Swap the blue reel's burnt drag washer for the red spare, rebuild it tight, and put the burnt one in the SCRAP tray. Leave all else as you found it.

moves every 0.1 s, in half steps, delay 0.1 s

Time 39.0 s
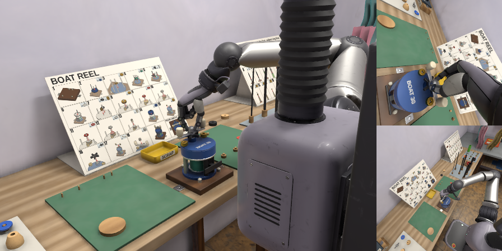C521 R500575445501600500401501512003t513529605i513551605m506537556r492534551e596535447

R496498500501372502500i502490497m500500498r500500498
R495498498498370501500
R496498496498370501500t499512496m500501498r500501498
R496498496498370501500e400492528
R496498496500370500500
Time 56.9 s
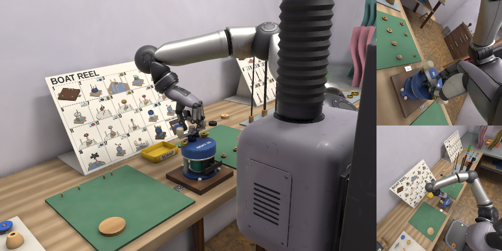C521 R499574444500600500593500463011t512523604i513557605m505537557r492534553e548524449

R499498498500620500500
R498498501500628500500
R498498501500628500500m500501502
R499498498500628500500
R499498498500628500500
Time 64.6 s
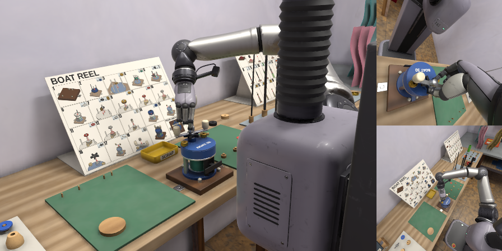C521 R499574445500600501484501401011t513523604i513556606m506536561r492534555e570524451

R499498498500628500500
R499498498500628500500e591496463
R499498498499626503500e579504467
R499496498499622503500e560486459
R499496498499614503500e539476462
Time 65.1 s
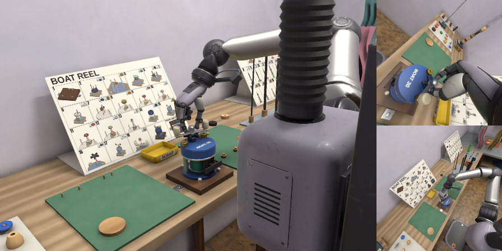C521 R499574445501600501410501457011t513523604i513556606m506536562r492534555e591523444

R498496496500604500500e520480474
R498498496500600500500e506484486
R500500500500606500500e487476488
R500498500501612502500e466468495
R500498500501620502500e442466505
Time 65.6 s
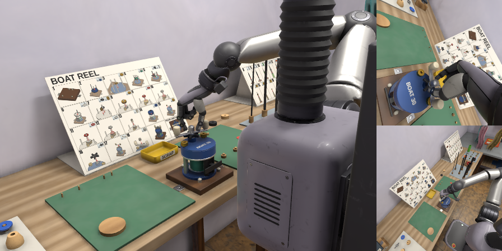C521 R500574445501600500407501536011t513523604i513556606m506536562r492534555e595519439

R499498498501626502500e418472519
R497498499501630502500e398462511
R497498499503622501500
R498498496503586501500
hold
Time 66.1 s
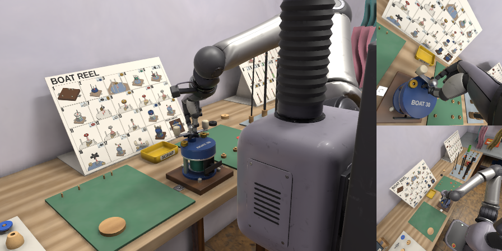C521 R500574445500600499473501596011t513523604i513556606m506536562r492534555e578510440

hold
hold
hold
R497500499499500498500t500503501i500495500
Ri500494500
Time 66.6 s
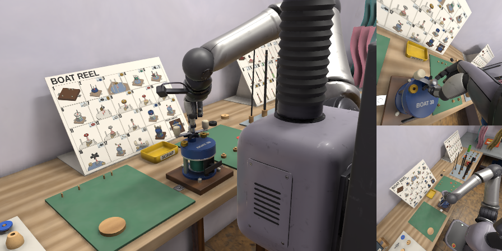C521 R500574445500600500492500600011t513523604i513556606m506536562r492534555e573507438

Rt500504501i500494500
Rt499505500i500495500
Rt500503499i501496499
R499498498500494500500t500506498i501492497m500500499r500500499
R500498500500458500500t501510496i502488495m500500497r500500497e543530519
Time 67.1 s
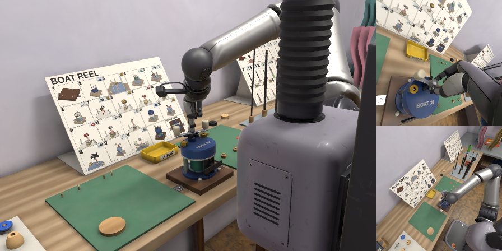C521 R500574445500600500492500600005t513526605i513552606m506536562r492534555e572507438

R497498499500416500500t501511496i502487495e582570542
R497498499499386503500t501512496i502488496m500500497e606606550
R497498499499374503500t501511497m500500497r500500498
R497498499501372502500r500500498
R497498499503372501500m500500497r500500498
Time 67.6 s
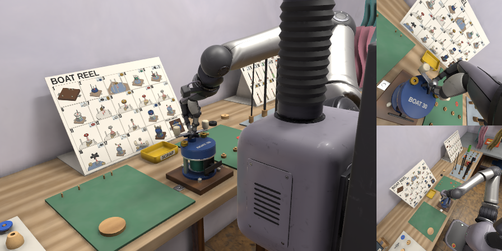C521 R500574445500600499438501578004t513527604i513550605m506537558r492534552e588522445

R497498499501372502500
R497498499501370502500m500500497r500500498
R497498499501370502500
R497498499501370502500
R496498497499370503500m500501499r500501498
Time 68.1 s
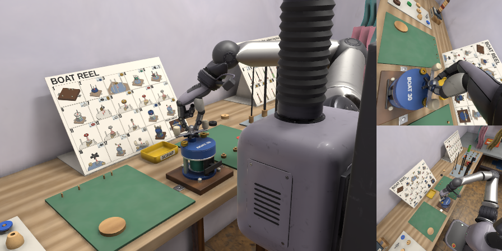C521 R499574445501600500400501493004t513527604i513550605m506537554r492534549e596535448

R496498497499370503500
R498498496499370503500
R498498496499370503500e403492526
R498498496498370501500m500500499r500501499
R498498496498370501500
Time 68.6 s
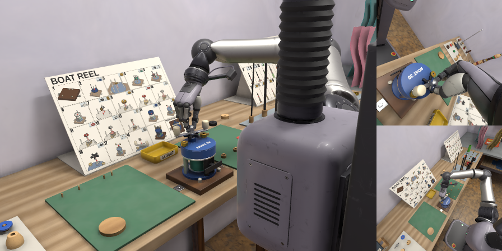C521 R499574445501600500450500414004t514528604i513551606m506538553r492535548e580533453

R500498496500372500500
R500498496500372500500
R500498496500372500500
R500498496500372500500e421464477
R501498497500372500500e432442463
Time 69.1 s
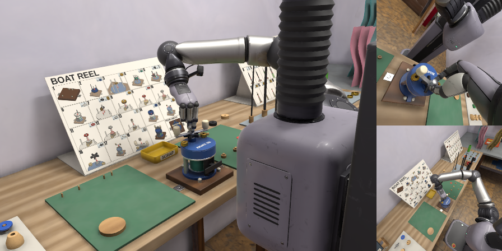C521 R499574444500600500543500410004t514528604i513551605m506538552r492536547e558532454

R501498497500378500500e450442463
R501498497500414500500
hold
hold
hold
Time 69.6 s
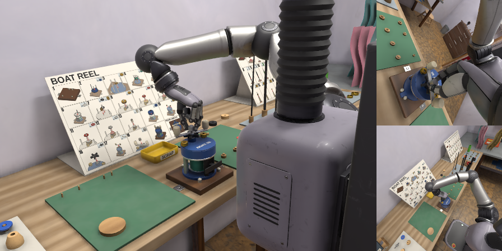C521 R499574444500600500593500464004t514528604i513551605m506538552r492536547e549523449

hold
Rt500508498i502490497
Rt500503499i501497499
Rt500499500i500501500
Rt500498500i499502500
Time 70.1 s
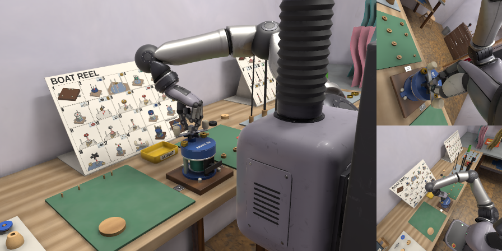C521 R499574444500600500594500465005t513527605i513551606m506538552r492536547e548523449

Rt500497500i499503500
Rt500496500i499504500
Ri500504500m500500501
Rt500498500m500500502r500499504
Rm500499506r500498505
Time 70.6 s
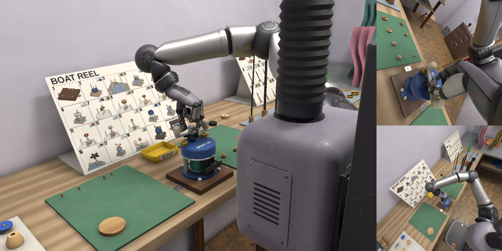C521 R499574444500600500594500465011t513523605i512556606m506538552r492536547e549523449

Rm499500506r500498506
R499498498500506500500r500499505
R499498498500542500500m500501503r500500504
R499498498500584500500m500500502
R499500498502614499500m500500502
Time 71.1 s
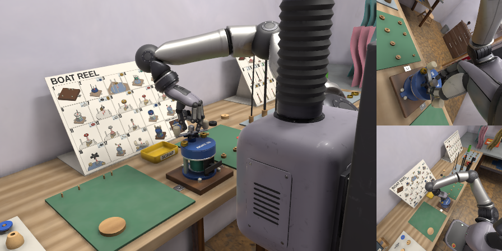C521 R499574444500600500591500458013t513522605i513557606m505537559r492534554e549523449

R498500501502626499500
R498498501500628500500m500500501
R500498500500628500500m500500501
R500496500498628501500
R499498498499628498500m500500501
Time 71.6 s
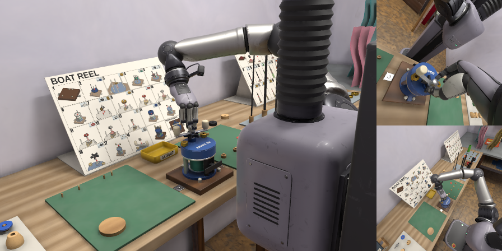C521 R499574445500600501523501403013t513522605i513557606m505537561r492534555e562523451

R499498498498628501500
R499498498500628500500
R499498498500628500500e599500470
R499498498500628500500e590500466
R499498498498628501500e579504467
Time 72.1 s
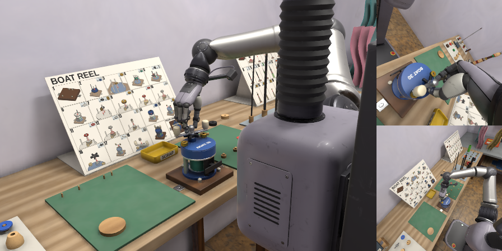C521 R499574445501600501432501426013t513522605i513557606m505537562r492534555e583522447

R499496498499626503500e558480455
R498496496499616503500e539478462
R498496496501606502500e520484474
R499498498500602500500e505488488
R500498500500606500500e484474490
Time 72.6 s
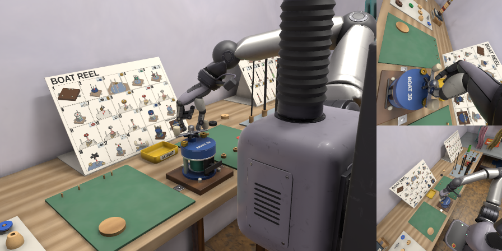C521 R499574445501600500400501508013t513522605i513557606m505537562r492534555e596520439

R500498500500614500500e462466497
R499498498503620501500e438468506
R498498501503626501500e417474517
R498498501503628501500e396462508
R497498499501620502500
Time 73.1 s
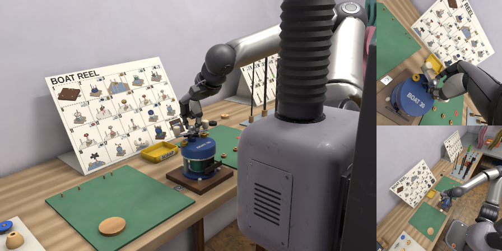C521 R500574445501600499440501580013t513522605i513557606m505537562r492534555e587514439

R498498496503582501500
hold
hold
hold
R499500498
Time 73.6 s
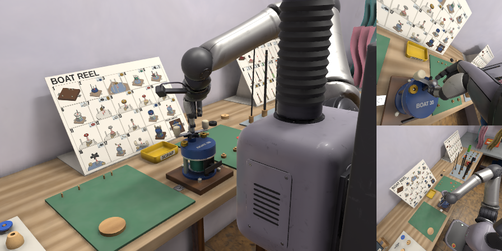C521 R500574445500600500492500600013t513522605i513557606m505537562r492534555e572507437

R498500496500500500500t499505500i500494500
hold
Rt500505500i501493500
Rt500505500i500495500
Rt500502499i500496499
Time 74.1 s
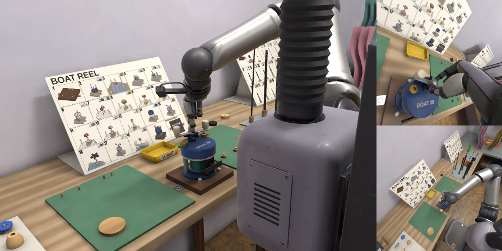C521 R500574445500600500492500600006t512526605i513552606m505537562r492534555e572507437

Rt501506498i501492497m500499499r500500499
R499500498500490500500t501510496i502488495m500500497r500500497
R497500499498452501500t501511496i502488495e547536523
R497498499498408501500t501511497i502488496m500500497e589582547
R497498499498378501500m500500497r500500498
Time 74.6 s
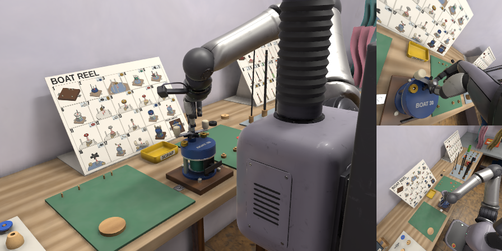C521 R500574445500600500483500599004t512527604i513550605m505537560r492534553e575508438

R500498500501368502500r500500498e607618538
R497498499501366502500m500500497r500500498
R496498497501366502500
R497500499501368502500m500500498r500500498
R497498499502370504500
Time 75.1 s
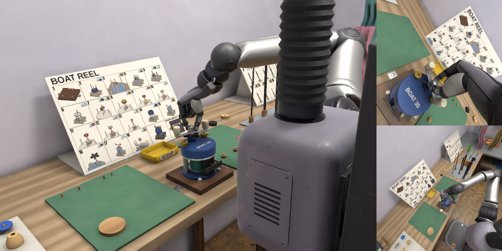C521 R499574445501600499410502543004t512528604i513551605m505537556r492534550e595531446

R497498499502370504500m500500498r500501498
R497498499501368502500
R496498497501364502500
R496498497499364503500
R496498497497364504500m500501499r500501499
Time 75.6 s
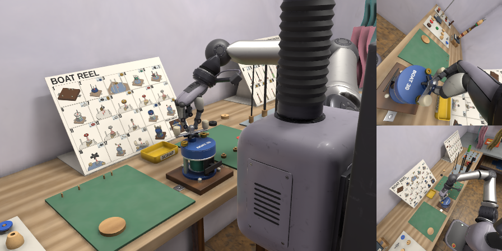C521 R499574445502600500414502448004t512527604i513550605m506537554r492535548e590535450

R497498495497372504500e400492524
R497498495498410501500
R498500496500452500500
hold
hold
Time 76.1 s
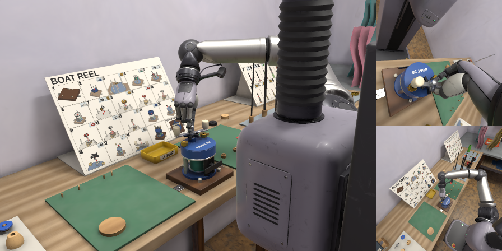C521 R499574444500600499477499403005t513527604i513550605m506538553r492536547e573533454

hold
hold
R499496498
R499492498
R499488498
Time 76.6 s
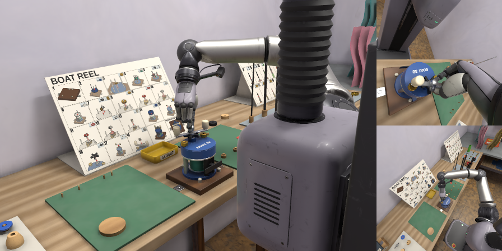C521 R499574444500600500479500402005t513527604i513550605m506538553r492536547e573533454

R499486498
R499488498
hold
hold
hold
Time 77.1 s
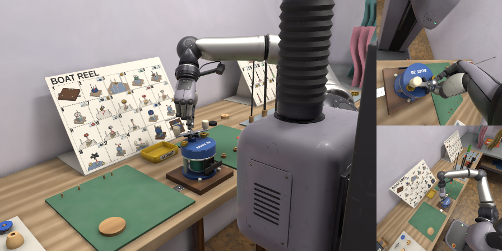C521 R499572445500600500479500402005t513527604i513550605m506538553r492536547e573532454

hold
Re503514505
Re503528510
Re502538513
Re499536512
R499494498
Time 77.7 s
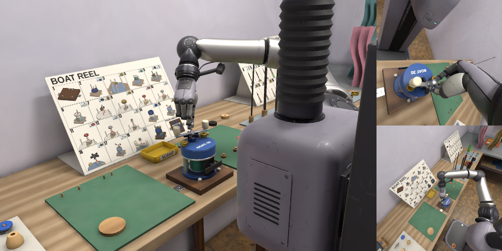C521 R499572445500600500479500402005t513527604i513550605m506538553r492536547e572536456

R499488498e497514504
R499480498
R501478497
R490474489500510500500
R471474474500528500500
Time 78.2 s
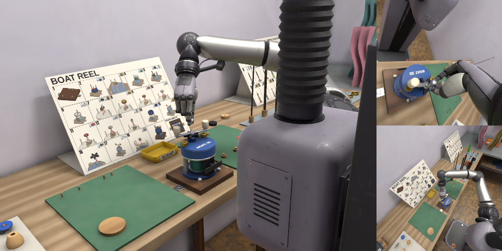C521 R499569445500600500478500402005t513527604i513550605m506538553r492536547e572539456

R448476455500546500500
R426486437500556500500
R413500425500560500500
R405512418500560500500e462474495
R405522418501560502500e453472492
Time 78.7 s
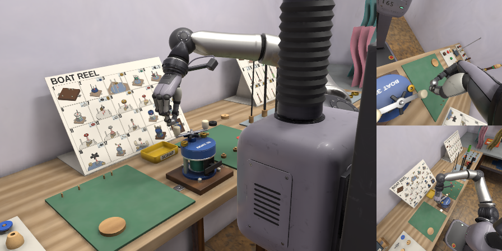C521 R485566433501600500445500416005t513527604i513550605m506538553r492536547e569534455

R405530418499560503500
R408540421499560503500
R411550422499560503500
R416562426501560502500
R423576431501560502500e412434441
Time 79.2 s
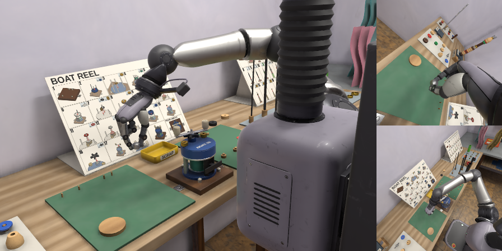C521 R465574416501600500414500449005t513527604i513550605m506538553r492536547e557525451

R432586440501560502500
R446592451501560502500
R462588465500558500500e404418367
R478578478500558500500e415440372
R487566488500550500500e433470404
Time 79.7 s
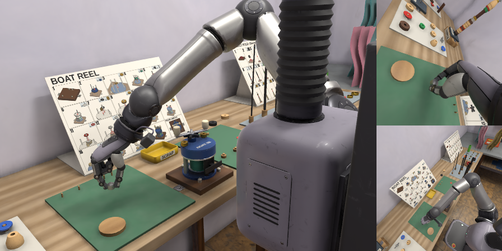C521 R453593405501600500400501491005t513527604i513550605m506538553r492536547e536509433

R493554495501532502500
R497540499499516503500
R497522499
R500510500
hold
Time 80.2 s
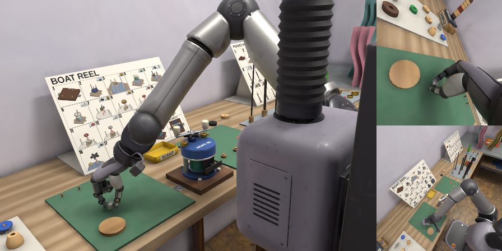C521 R451603404500600499400500509005t513527604i513550605m506538553r492536547e526508422

hold
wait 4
R503500501
hold
hold
hold
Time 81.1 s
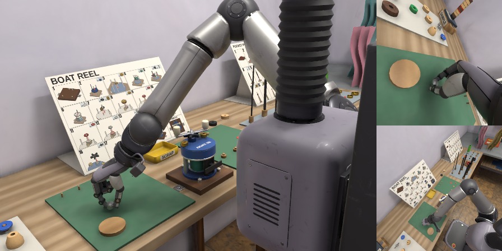C521 R452603404500600499400500509005t513527604i513550605m506538553r492536547e526508423

R499498498
hold
R499502498502500499500
R499506498
R502510499
R502512499
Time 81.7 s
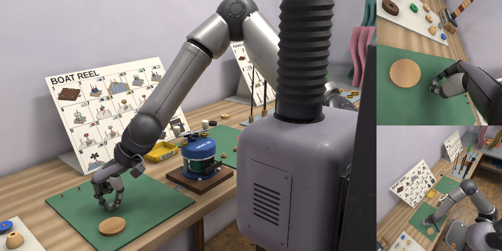C521 R452604404500600500400500509005t513527604i513550605m506538553r492536547e526508422

R502512499
R499510498
R500498500
hold
hold
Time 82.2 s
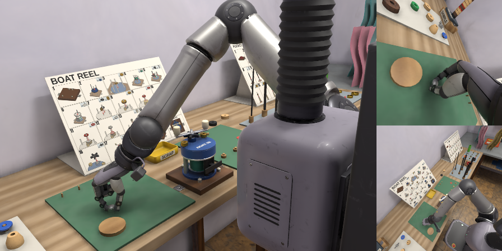C521 R452605404500600500400500510005t513527604i513550605m506538553r492536547e525510424

R501500497
hold
hold
Ri502490497
Rt500505499i500496499
Rt500499500i500501500
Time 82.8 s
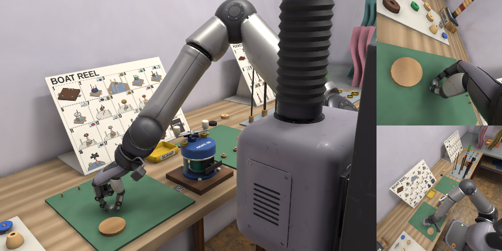C521 R452605404500600500400500510005t513527604i513550605m506538553r492536547e525509424

Rt500498500i500502500
Rt500497500i500503500
Rt500497500i499504500
Rt500494500i499508500m500500502r500499503
Rt500496500i499508500m500499506r500499504
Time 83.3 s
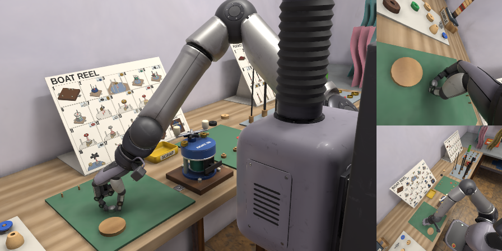C521 R452605404500600500400500509009t512524605i513552605m506538553r492536547e525509424

Ri500508500m500499504r500499504
Rm500499505r500499505
R499498498m500501503r500499504
R499488498m500500504
R499474498i500499500m500500503r500500502
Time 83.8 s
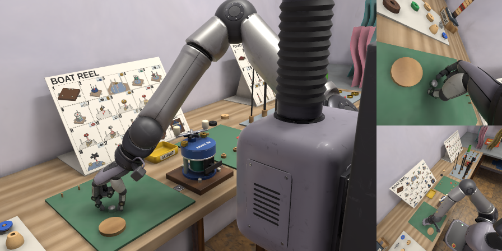C521 R452605404500600500400500510017t512520605i513561605m506537559r492534554e525509424

R500462500i500497500
R500458500
R500466500
hold
hold
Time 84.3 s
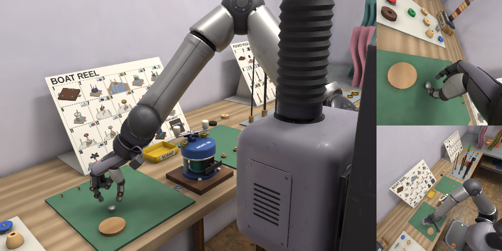C521 R452598404500600500400500510016t512519605i513559605m506537562r492534556e528504419

hold
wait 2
Rt500496501i499506501
Rt500486501i499516501
Rt500476500i500525500
Rt501474498i501524498
